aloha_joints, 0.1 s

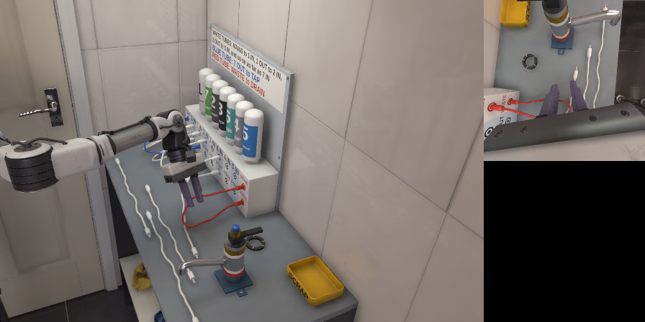R joints 73 101 -92 101 74 -91 101, 745 -293 152, 14 -44 -89, -96 -30 -1, 23. Torso joints 640. Base. Camera 421 -1169 856, 40 75 -52, 90 -44 5
[1.274, 1.765, -1.607, 1.755, 1.283, -1.582, 1.757, 0.21, 0.640, 0.000, 0.000, 0.000]

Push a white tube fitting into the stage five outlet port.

[1.270, 1.705, -1.687, 1.691, 1.244, -1.609, 1.937, 0.21, 0.640, 0.000, 0.000, 0.000]
